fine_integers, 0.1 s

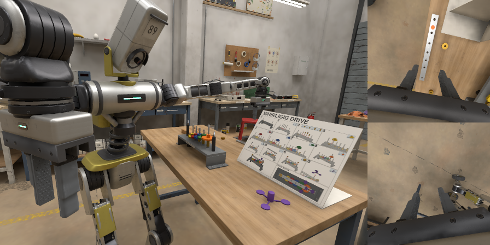R 499 -321 246, 0 0 -100, -93 -37 0, 43. L 275 741 204, 0 -1 -100, -32 -95 1, 48. Base. Camera 779 -351 407, -71 67 -22, 68 73 2
49909,-32136,24597,25955,-17672,66,4309,27468,74053,20352,30918,-5148,14,4778,0,0,0

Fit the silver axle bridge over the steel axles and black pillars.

49923,-32162,24577,25954,-17670,63,4309,27421,74135,14352,30970,-5153,17,4778,-1,3,-1
